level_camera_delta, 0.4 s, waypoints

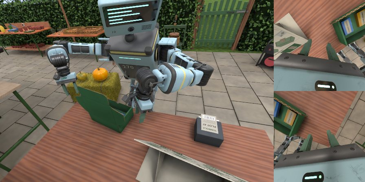R -459 473 634, 6 98 -21, -96 0 -28, 50. L -29 471 406, -21 98 -5, -32 -2 95, 50. Base. Camera 657, -5 62 79, 100 9 0

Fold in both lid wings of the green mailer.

R500500500500500500500 L497499487498506502500 B500500500
